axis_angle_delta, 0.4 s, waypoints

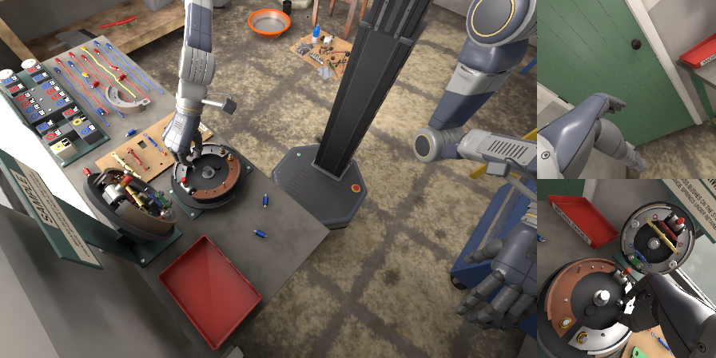R 511 -234 69, -4 0 -100, 100 6 -4, 7, tips 15 31 125, 15 63 126, 6 44 74, -10 40 66, -21 39 60. L 443 404 163, 29 0 -96, -96 0 -29, 96, tips 15 12 123, 21 -106 124, 4 -106 125, -13 -107 122, -28 -104 102. Base. Camera 700 138 640, -40 -27 -88, -59 81 2

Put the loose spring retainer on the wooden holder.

right position: -0.2 -0.1 -0.6; rotation: 0.03 0.98 0.19 0.5; gripper: 0.7; index: 0.0 0.0 0.0; middle: 0.0 0.0 0.0; ring: 0.0 0.0 0.1; little: 0.0 0.0 0.1
left position: 0.0 0.0 0.0
